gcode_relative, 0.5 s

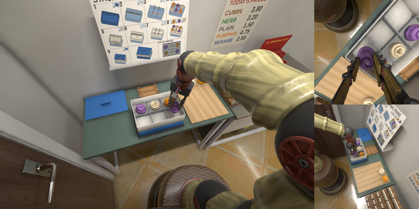R 453 78 185, 3 6 -100, 50 86 7, 36. Base. Camera 47 190 771, 57 -2 -82, -3 -100 0

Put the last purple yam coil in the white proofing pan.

G91 G1 X0.6 Y-2.0 Z-22.7 A-0.6 B0.1 C-0.5 S34.0
